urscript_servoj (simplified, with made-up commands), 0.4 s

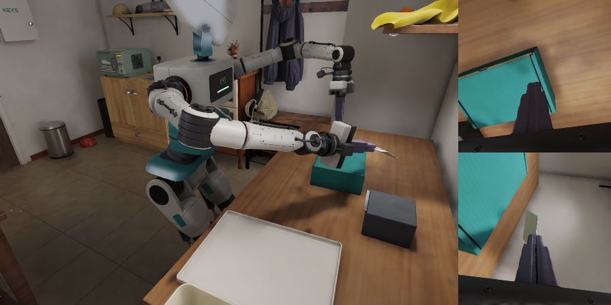R joints 92 43 -108 90 60 2 122, 674 -66 156, 66 71 -25, 17 18 97, 0. L joints 110 29 -105 74 111 -79 28, 574 140 147, 10 -16 -98, 25 96 -14, 0. Torso joints 279. Base. Camera 582 -931 519, -37 82 -44, 92 40 -2
right: servoj([1.6087, 0.7566, -1.8851, 1.5635, 1.0393, 0.0395, 2.1260])
right: rq_move(255)
left: servoj([1.9180, 0.5002, -1.8332, 1.2902, 1.9410, -1.3841, 0.4967])
left: rq_move(255)
set_torso([0.279])
set_base([0.000, 0.000, 0.0000])

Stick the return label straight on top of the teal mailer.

right: servoj([1.8481, 0.5819, -2.3207, 1.3816, 0.7900, 0.5314, 2.5411])
left: servoj([1.9189, 0.5006, -1.8324, 1.2891, 1.9421, -1.3856, 0.4956])
